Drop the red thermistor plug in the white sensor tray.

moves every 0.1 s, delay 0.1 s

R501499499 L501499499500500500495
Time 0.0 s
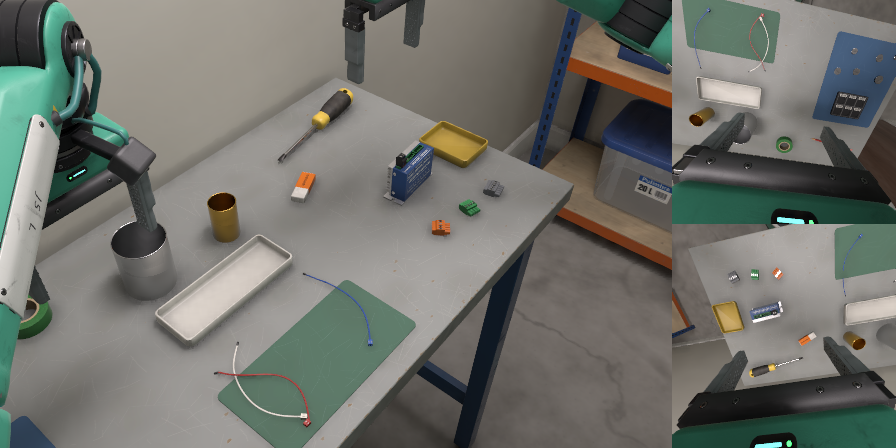C543 R520606441500600501436500423110e605591448 L448611355500600499437499423110e458585267

L504501499500502500500e500499501
Re497499499 L509505497500504500484e500494496
L518511495500508500500e500491491
L526518492500512500484e499494487
L532522490500515500500e499502487
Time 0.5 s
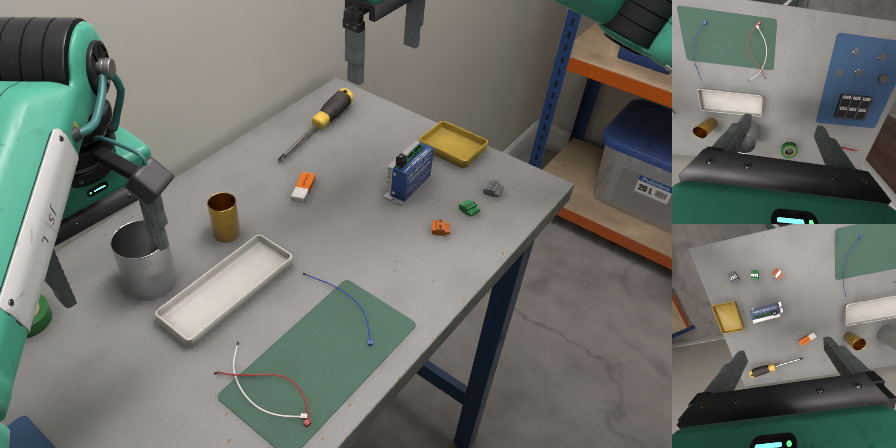C543 R520606441500600500436500423110e605591448 L455617353500600499428499431075e457582263

L535524489501517500484
L535527489500518500500
L533524490500518499485
R501499500 L531523491500517499500
L530522492500517500484
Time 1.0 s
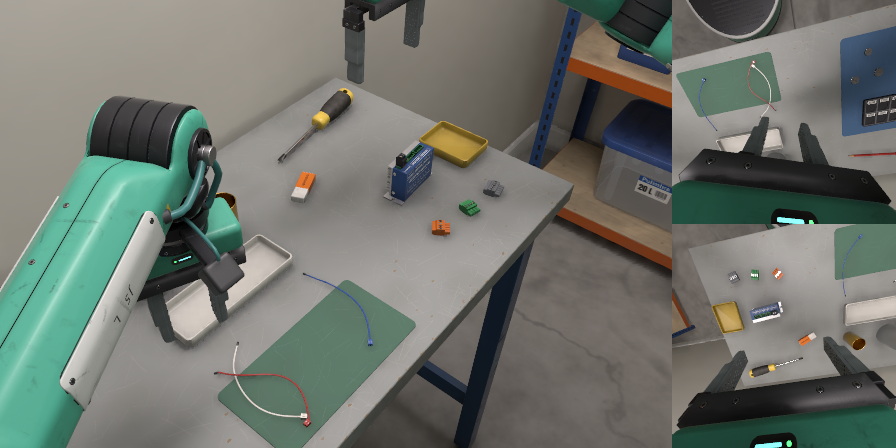C543 R520606441500600501436500423110e605590448 L473631348500600500409500459043e457588257

L528521492500517500500
L526520492500517499495
L525521492500516500500
L526522493500513500500
L527525492500511500500
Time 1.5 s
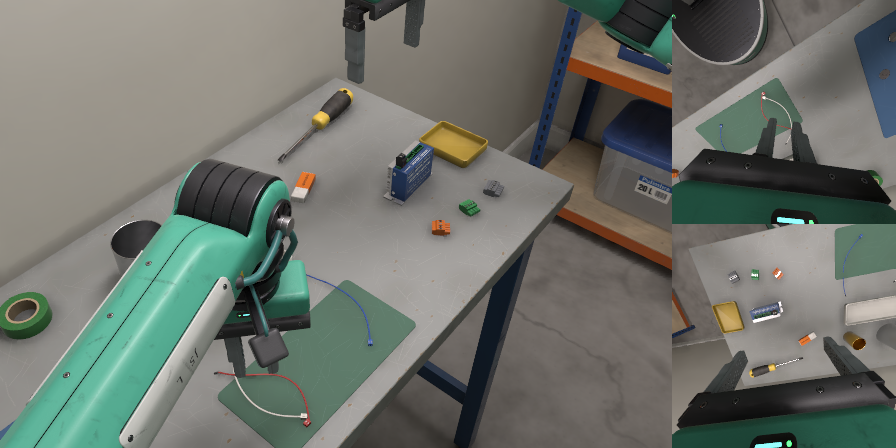C543 R520606442500600501436500423110e605590448 L488643344500600500401500488022e457594257

L528528492500511500500
L522525493500509499500
L514517496500507499500
L507509498500504500500
hold
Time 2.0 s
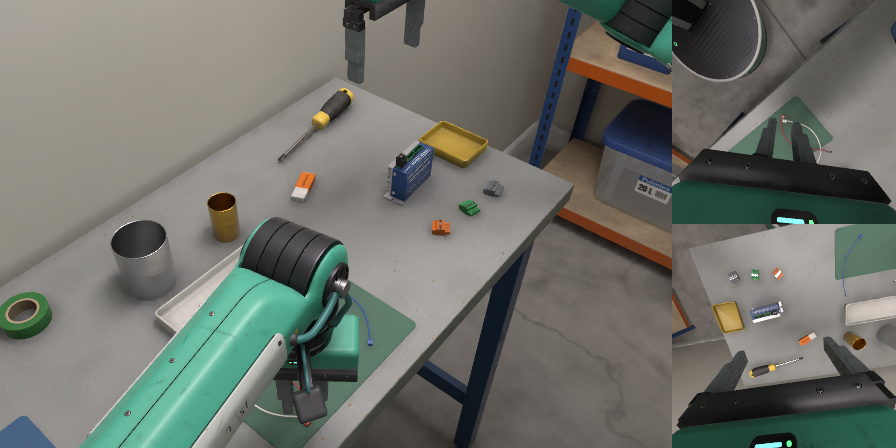C543 R520606442500600501436500423110e605590448 L497654341500600500400500503022e458601257

L501500499
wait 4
L501498499
hold
hold
L501500499
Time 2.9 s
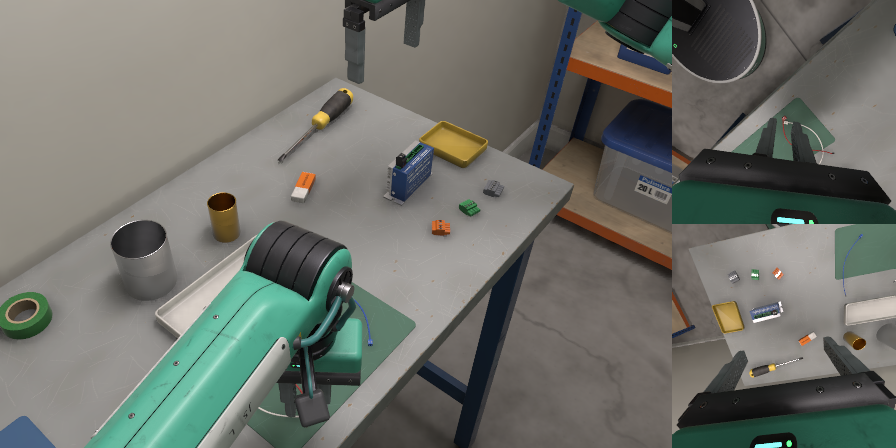C543 R520606442500600501436500423110e605590448 L497654341500600500400500503022e458601257

L501506499
L500513499
L500518499
L500520500
L501517499
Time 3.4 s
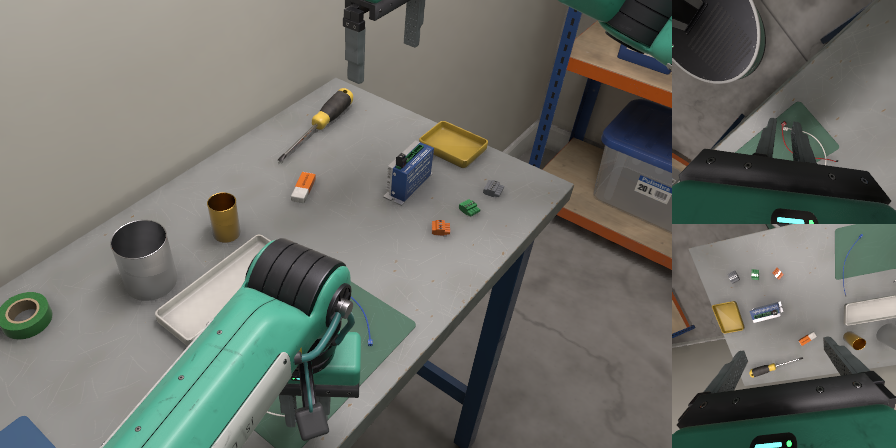C543 R520606442500600501436500423110e605590448 L497662341500600499400500503022e459604257

L501512499
L501506500
hold
hold
L500500499501500500493
L500500500
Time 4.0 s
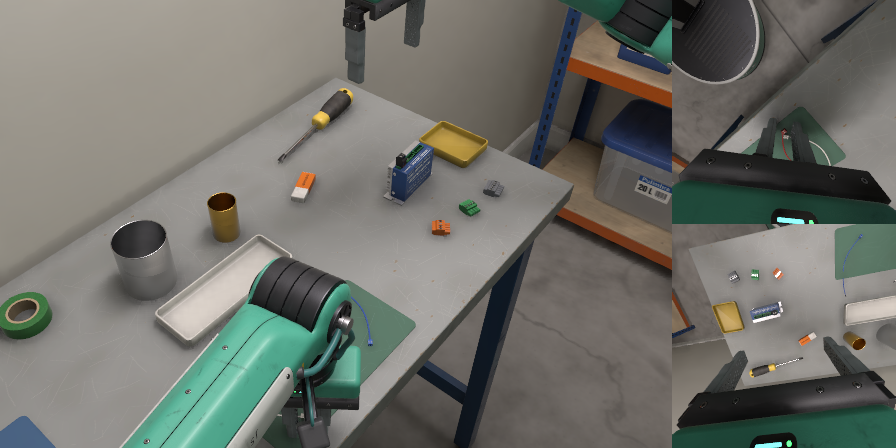C543 R520606441500600501436500423110e605590448 L497665341500600500400500503022e459606256

hold
hold
L501500500500500500485
hold
hold
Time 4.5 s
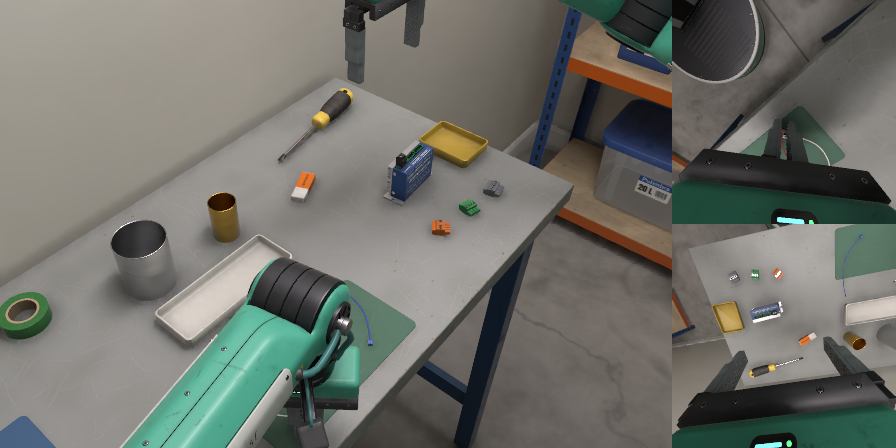C543 R520606442500600501436500423110e605590448 L497665341500600500400500503008e459606256

hold
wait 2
L501494500
L501486500500499500500e499491504
L497478503500493500500
L493473505500487500500
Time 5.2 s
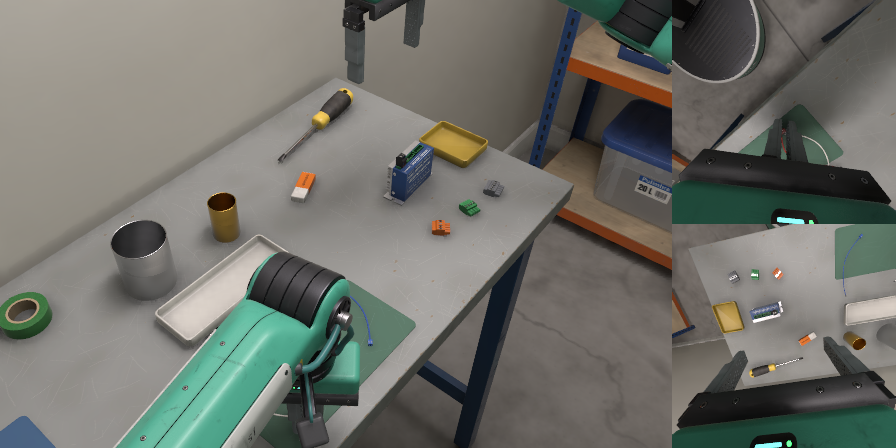C543 R520606442500600501436500423110e605590448 L497661342500600500400500501008e458603257

L490471506500483500500
L489472507500482500500
L489473509500483500500
L488474510500483500500
L487475510500482500500
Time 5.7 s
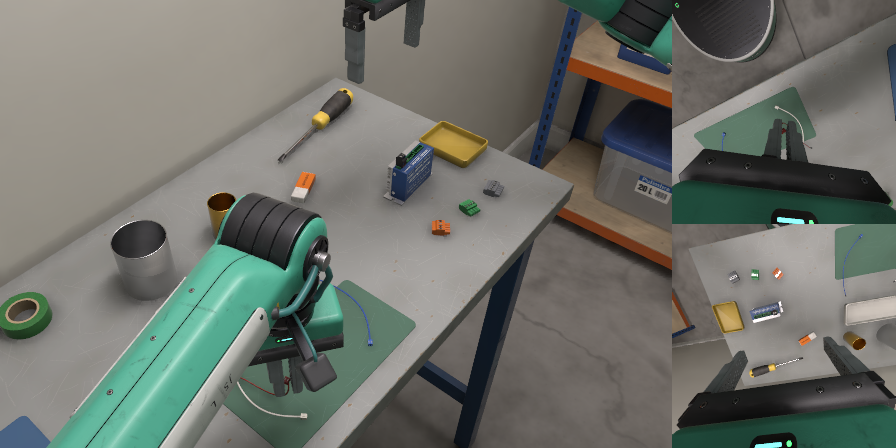C543 R520606442500600501436500423110e605590448 L491646346500600500405500469008e458596260

L486476511500482500500
L485478512500483500500
L485478513500482500500
L485479513500482500500
L484480514500482500500
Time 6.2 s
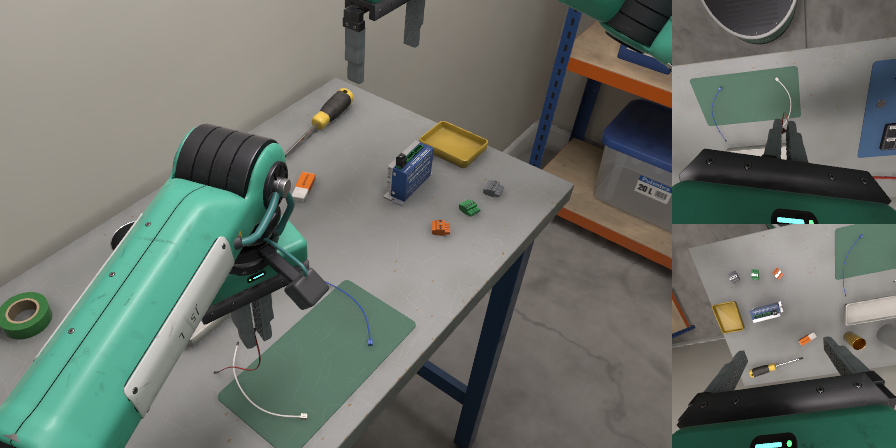C543 R520606442500600501436500423110e605590448 L482634353500600500421500439008e458591265

L484482516500482500500
L483485516500483501500
L481487518500483501500
L481490519501482500500
L480492520501482500500
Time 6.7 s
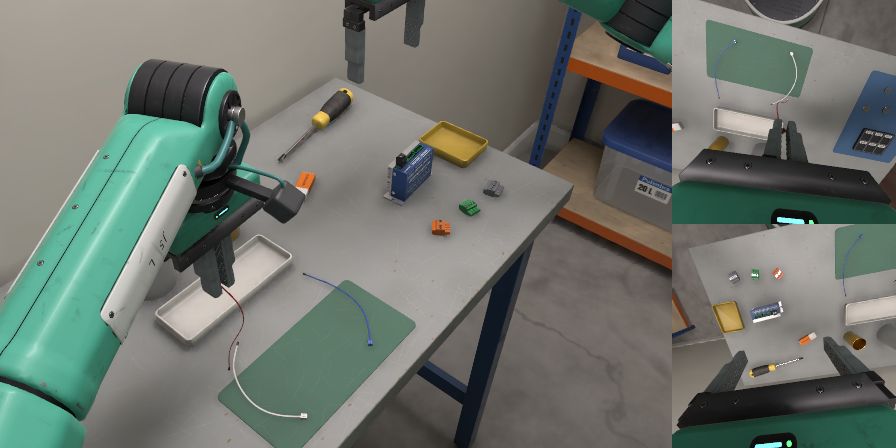C543 R520606442500600501436500423110e605590448 L472626363500600500446500416008e458587273

L479494521500482501500
L479495522500483501500
L479496521500483500500
L483497517501486500500
L489498511501490501500
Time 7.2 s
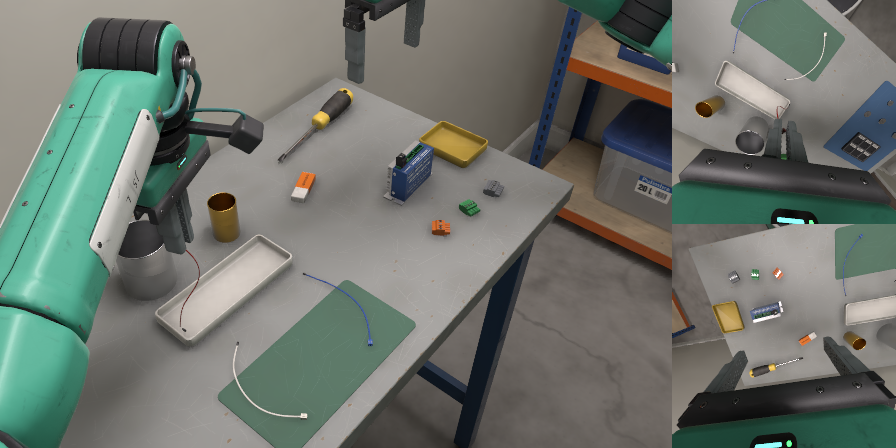C543 R520606442500600501436500423110e605590448 L461623375501600499477500403008e461585283

L495498505
hold
L501499499500500500500
hold
hold
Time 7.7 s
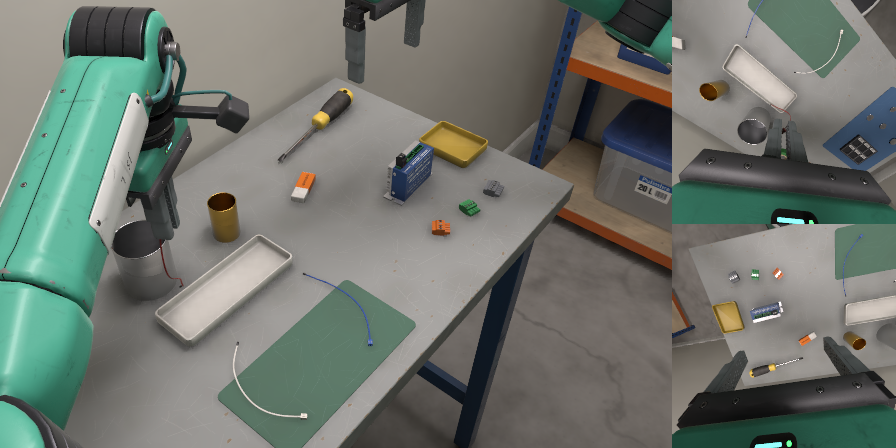C543 R520606442500600501436500423110e605590448 L458623377500600500483500401008e461584285

hold
hold
hold
hold
hold
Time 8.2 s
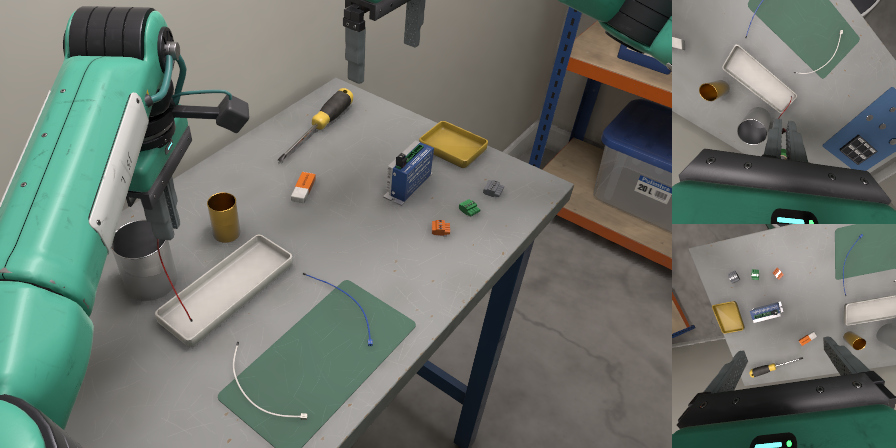C543 R520606442500600501436500423110e605590448 L458623377500600500483500401008e461584285

hold
hold
hold
hold
hold
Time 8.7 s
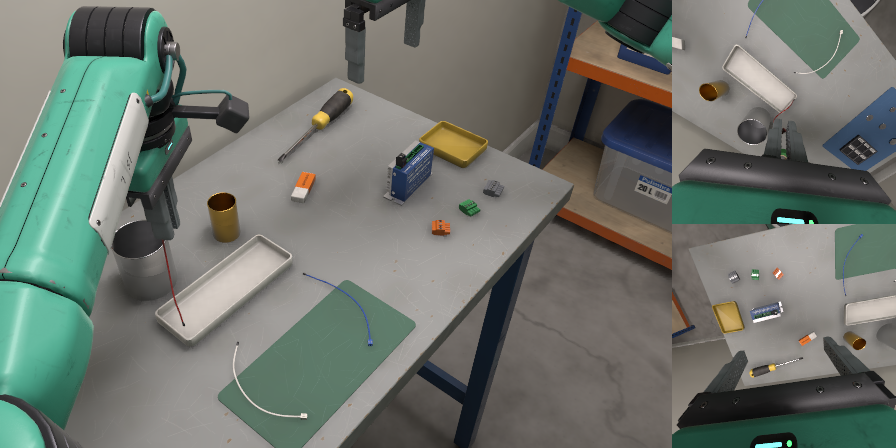C543 R520606442500600501436500423110e605590448 L458623377500600500483500401008e461584285

hold
hold
hold
hold
hold
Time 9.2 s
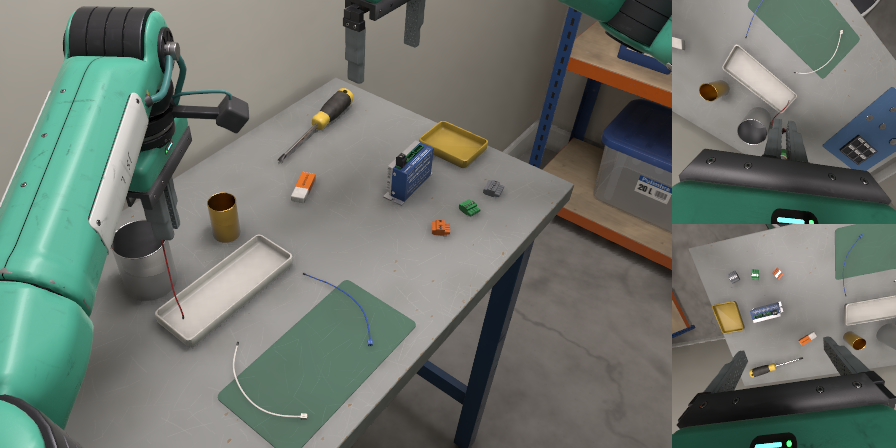C543 R520606442500600501436500423110e605590448 L458623377500600500483500401008e461584285

hold
hold
hold
hold
hold
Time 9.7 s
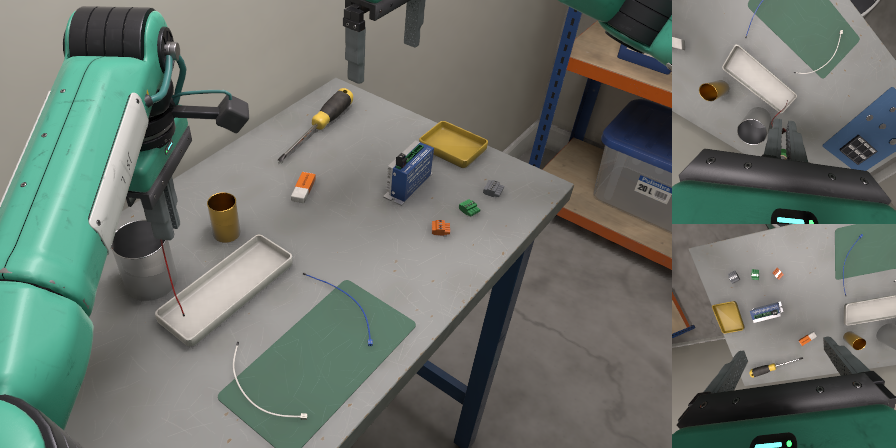C543 R520606442500600501436500423110e605590448 L458623377500600500483500401008e461584285

hold
hold
hold
hold
hold
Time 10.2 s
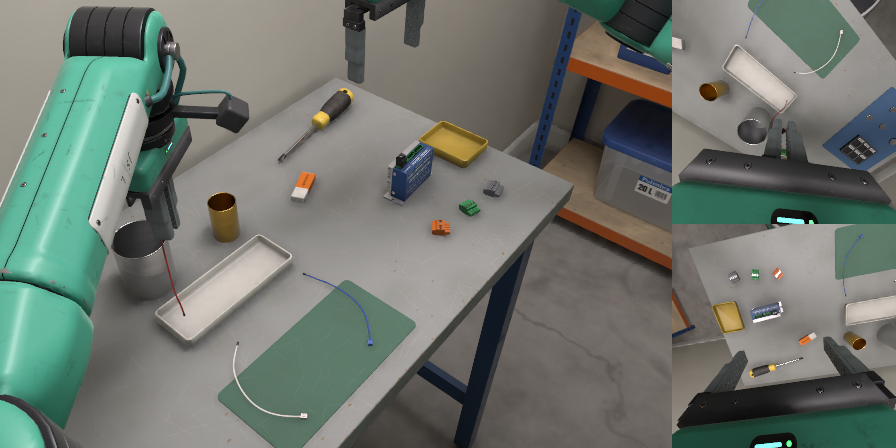C543 R520606442500600501436500423110e605590448 L458623377500600500483500401008e461584285

hold
hold
hold
hold
hold
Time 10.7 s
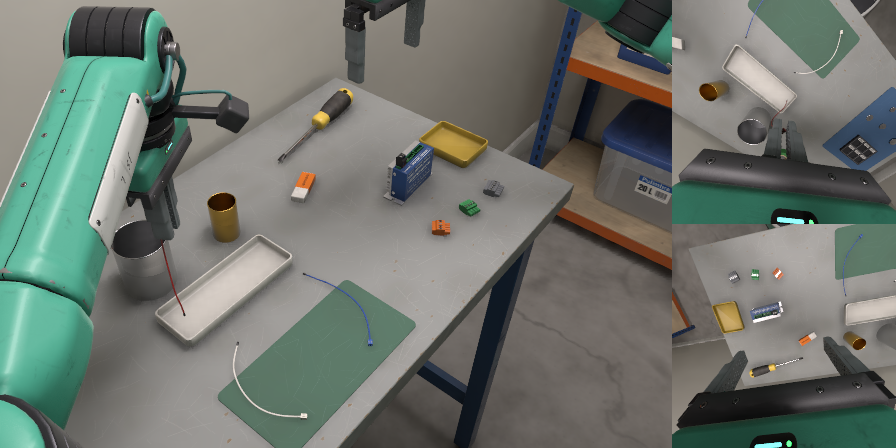C543 R520606442500600501436500423110e605590448 L458623377500600500483500401008e461584285

hold
hold
hold
L500505499500497500500
L501511500500494500500
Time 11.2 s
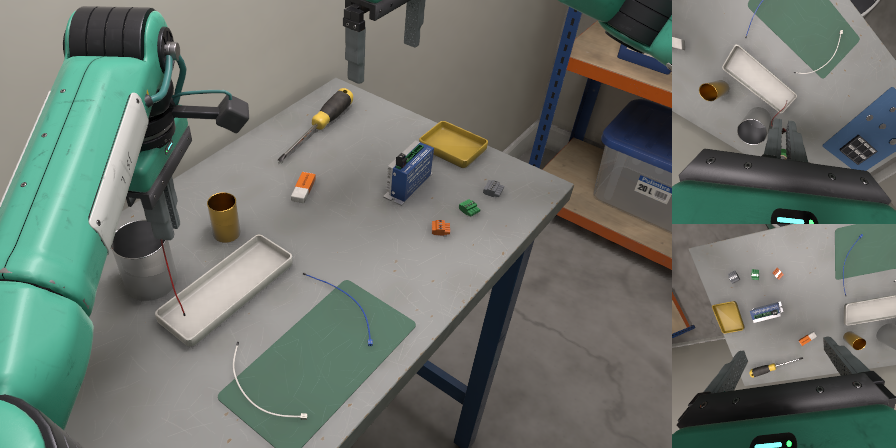C543 R520606442500600501436500423110e605590448 L458623377500600500484500401008e461585285

L505515505500491500500
L510516512500487500500
L515513520500484500500
L519510526500484500500
L519510527501484500500
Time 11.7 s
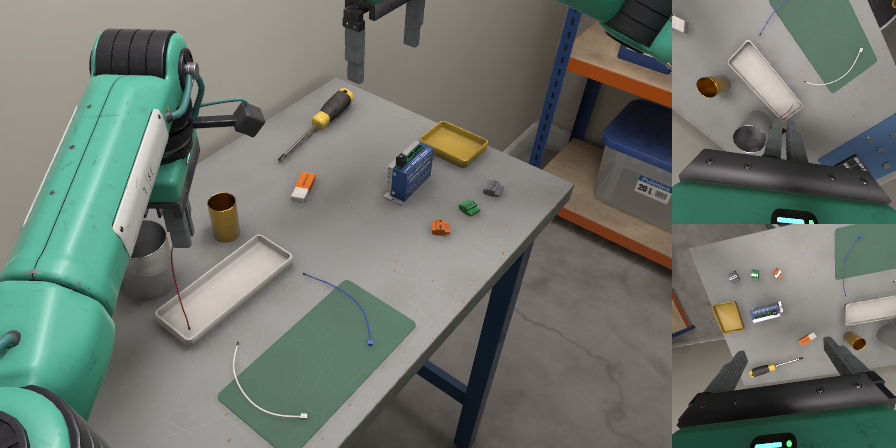C543 R520606442500600501436500423110e605590448 L463631384500600499507499400008e464588293

L517512526501484500500
L515516525500484500500
L512520524500484500500
L510523522501485500500
L510525520501487500500
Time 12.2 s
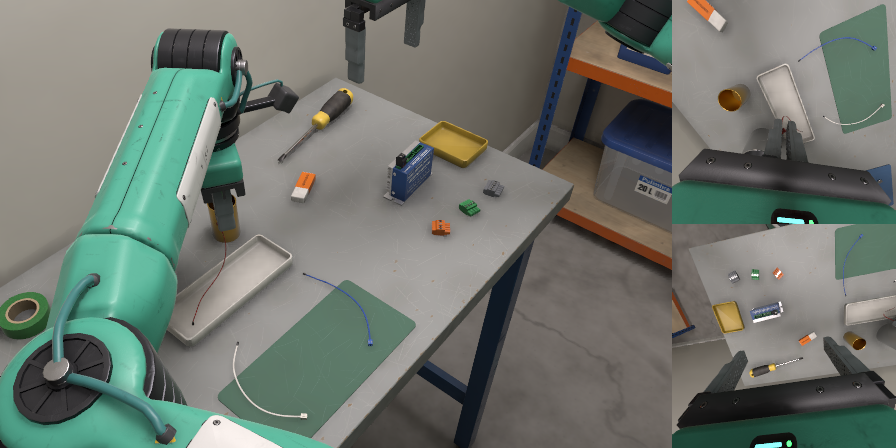C543 R520606442500600501436500423110e605590448 L471641399501600500537499407008e471593306

L512524513500487501500
L515524505500488501500
L514524500501492500500
L512524498501495500500
L509521498
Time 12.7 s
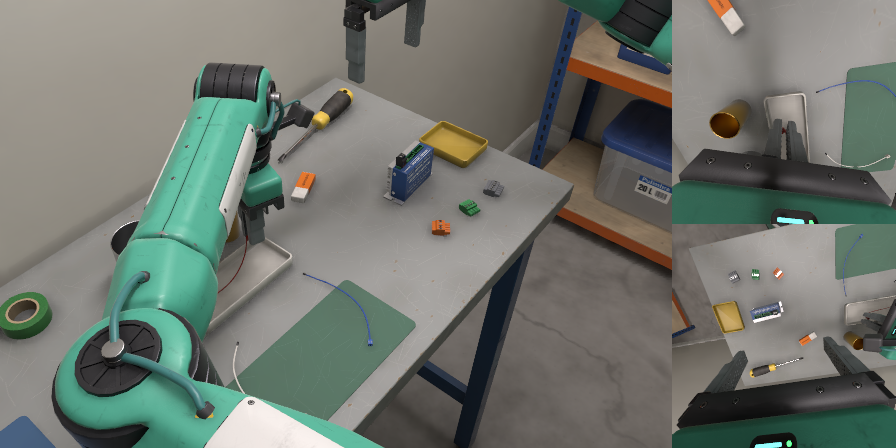C543 R520606442500600500436500423110e605590448 L478655404500600500555500417008e474600310

L506519499
L503515499
L501510499
L501505499
hold
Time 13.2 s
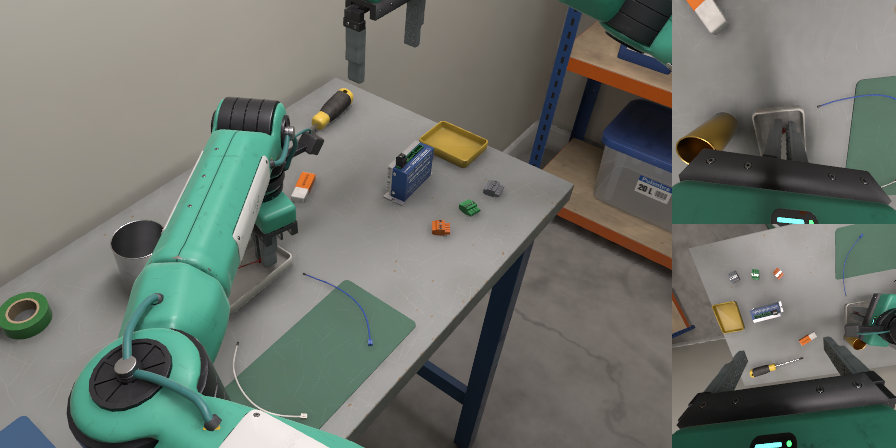C543 R520606442500600500436500423110e605590448 L480664404500600500556500417008e474604310

hold
hold
hold
hold
hold
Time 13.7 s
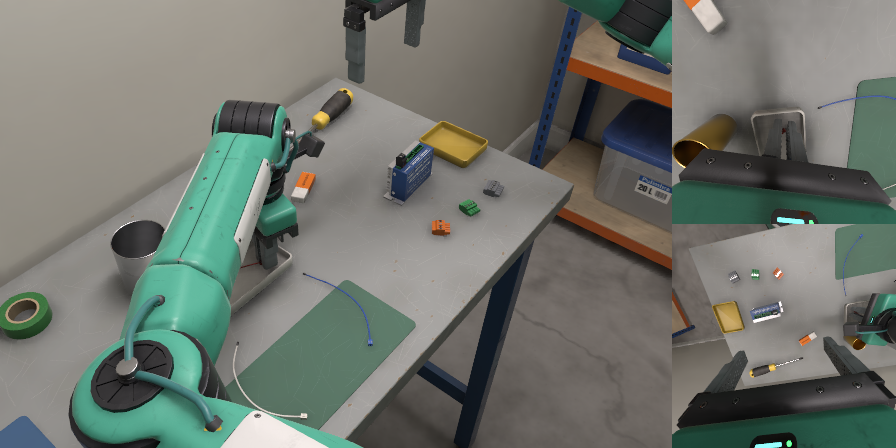C543 R520606442500600500436500423110e605590448 L480664404500600500556500417008e474604310

hold
hold
hold
hold
hold
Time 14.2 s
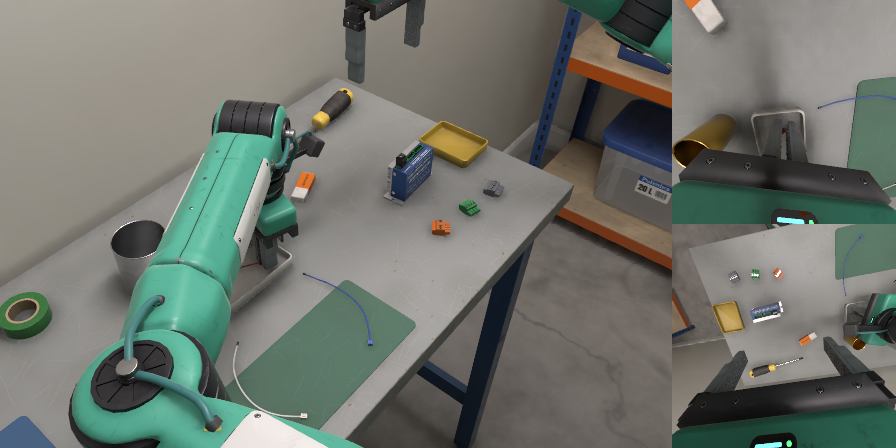C543 R520606442500600500436500423110e605590448 L480664404500600500556500417008e474604310

hold
hold
hold
hold
hold
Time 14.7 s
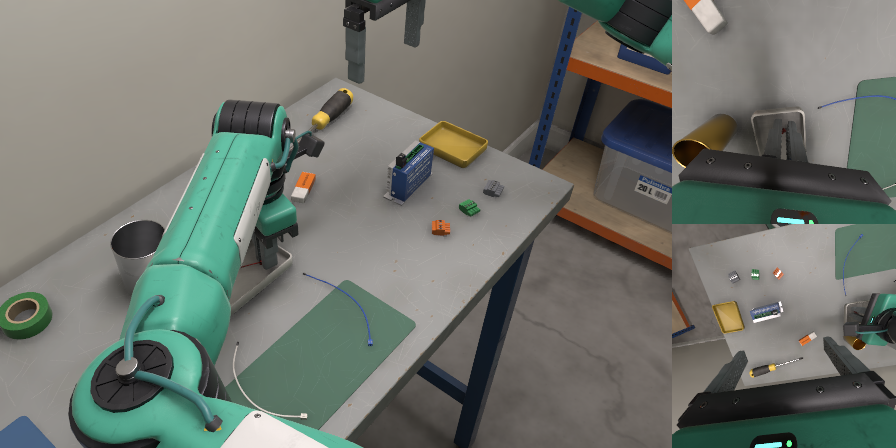C543 R520606442500600500436500423110e605590448 L480664404500600500556500417008e474604310

hold
hold
hold
hold
hold
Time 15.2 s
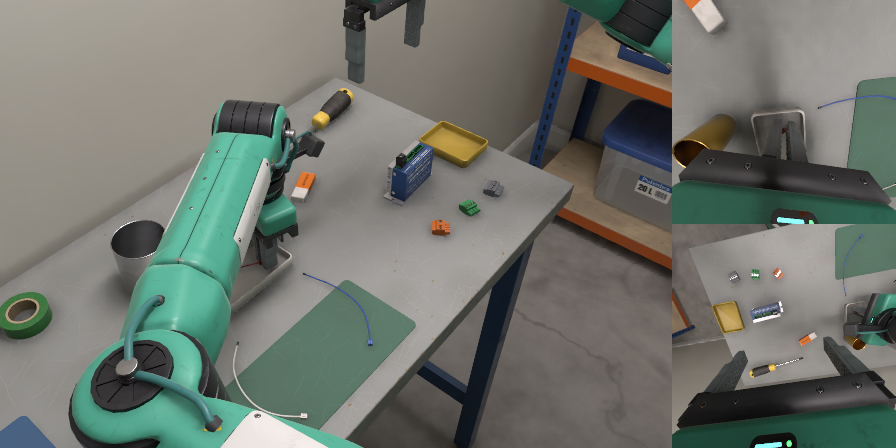C543 R520606442500600500436500423110e605590448 L480664404500600500556500417008e474604310

hold
L500499498500500500514
L500499498500500500506
hold
hold
